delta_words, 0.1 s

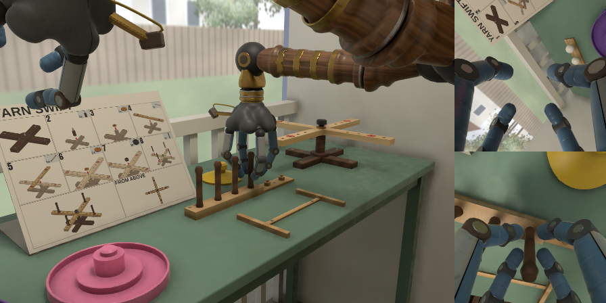R 60 315 1010, 0 100 0, 95 0 32, 34, tips 0 -27 179, 26 0 179, 0 27 179, -27 0 179. L -261 25 516, -64 58 50, 54 81 -24, 70, tips 0 45 179, 45 0 179, 0 -45 179, -45 0 179. Base. Camera 382, 0 25 97, 100 0 0

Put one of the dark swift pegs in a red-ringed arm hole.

R right 0 close 9t500505500i495500500m500495500r505500500 L right 0 open 1t500500501i500500500m500500500r500500500 B500500500
